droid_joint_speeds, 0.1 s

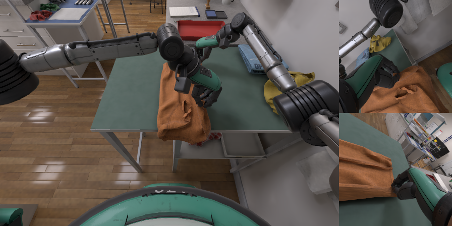R joints 63 19 -36 51 71 -69 -48, 661 -137 941, 5 8 -100, 53 84 9, 0, tips 15 49 120, 21 57 125, 4 54 124, -13 51 122, -28 53 109. L joints 85 25 -86 107 86 -56 -7, 375 -105 993, 0 0 -100, -6 100 0, 0, tips 16 -43 122, 21 -58 125, 4 -55 124, -13 -52 122, -27 -54 109. Torso joints 298. Base. Head 0 52. Camera 105 0 1341, 56 0 -83, 0 -100 0

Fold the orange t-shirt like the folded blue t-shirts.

[-0.08, -0.03, 0.02, 0.12, -0.01, 0.11, 0.06, 1.00, 0.000, 0.000, 0.000, 0.000, 0.000, 0.000, 0.000, 0.000, 0.000, 0.000, 0.000, 0.000, 0.000, 0.000, 0.000, -0.08, 0.19, 0.06, 0.06, 0.20, -0.07, -0.38, 1.00, 0.000, 0.000, 0.000, 0.000, 0.000, 0.000, 0.000, 0.000, 0.000, 0.000, 0.000, 0.000, 0.000, 0.000, 0.000, -0.001, 0.000, 0.000, 0.00, 0.00, 0.00]
